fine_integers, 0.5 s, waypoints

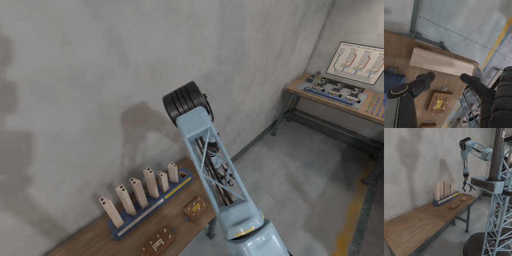R 657 -24 91, -18 -9 -98, -58 -80 18, 58, tips 0 -42 176, 30 123 159, 0 39 178, -30 124 157. Base. Camera 25 193 1021, 76 -10 -64, -13 -99 0
65691,-2446,9091,28401,-9377,-2093,5818,0,-4215,17582,3034,12290,15868,0,3932,17814,-3035,12432,15672,0,0,0

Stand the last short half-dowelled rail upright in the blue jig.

69583,-111,8298,28817,2664,-5253,5844,0,-4261,17589,3034,12486,15682,0,4041,17816,-3034,12388,15727,14,1,-2
